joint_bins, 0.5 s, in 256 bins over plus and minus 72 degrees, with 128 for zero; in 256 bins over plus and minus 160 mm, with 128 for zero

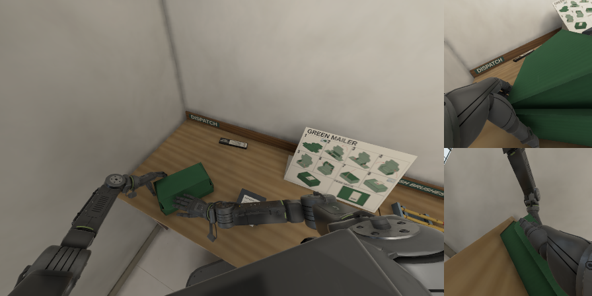R joints 25 32 -80 104 -11 -29 49, 368 47 63, 23 28 -93, 57 74 36, 25, tips 47 87 62, 22 120 81, 4 129 85, -10 125 78, -33 103 71. L joints 32 26 -34 53 92 -56 -57, 547 176 51, -14 -36 -92, -69 70 -17, 81, tips 12 10 103, 15 -89 104, 3 -89 105, -11 -90 102, -24 -88 86. Torso joints 865. Base. Head -16 49. Camera 128 -22 733, 63 -18 -75, -28 -96 0

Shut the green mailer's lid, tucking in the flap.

131 128 123 132 136 118 125 79 128 128 128 128 128 128 128 128 128 125 128 126 128 128 128 128 128 128 129 128 128 129 224 128 128 128 128 131 129 128 128 128 128 128 128 128 128 128 127 128 128 128 128 128
